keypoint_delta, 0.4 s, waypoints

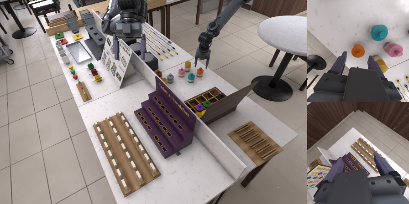R -120 415 633, -5 76 -64, -100 0 8, 94. L 291 829 1103, 0 100 0, -96 0 28, 66. Base. Camera 922, -5 73 68, 100 6 0

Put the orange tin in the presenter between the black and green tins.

R500500500 L498525499539501489462501511
